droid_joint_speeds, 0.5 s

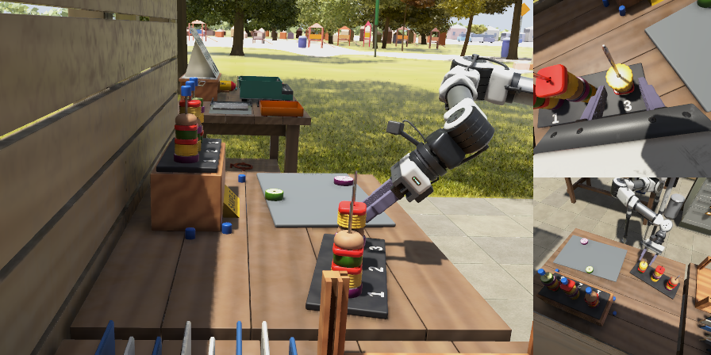R joints 53 100 -97 111 -129 81 96, 839 -65 87, 60 -36 -71, -51 -86 1, 56. Torso joints 569. Base. Camera 1359 780 403, -34 -90 -26, -94 34 3

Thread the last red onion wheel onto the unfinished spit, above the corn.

[0.34, 0.07, 0.05, 0.37, 0.01, -0.01, 0.05, 0.42, 0.001, 0.000, 0.000, 0.000]
